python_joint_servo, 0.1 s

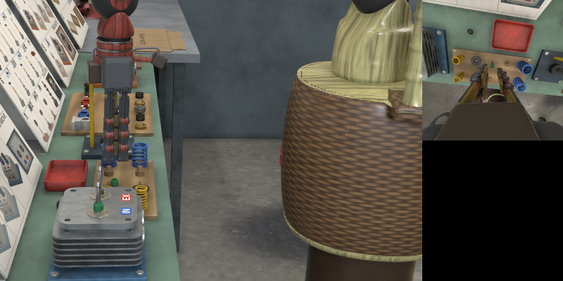R joints -27 20 33 95 0 31 5, 511 246 85, 1 0 -100, 38 -92 0, 23. Torso joints 251. Camera 225 1397 534, 9 -94 -34, -99 -11 5
arm.servo_j([-0.474, 0.352, 0.568, 1.667, -0.006, 0.544, 0.085])
arm.gripper.move(0.023)
torso.move(0.251)

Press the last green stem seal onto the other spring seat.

arm.servo_j([-0.475, 0.351, 0.568, 1.667, -0.006, 0.544, 0.086])
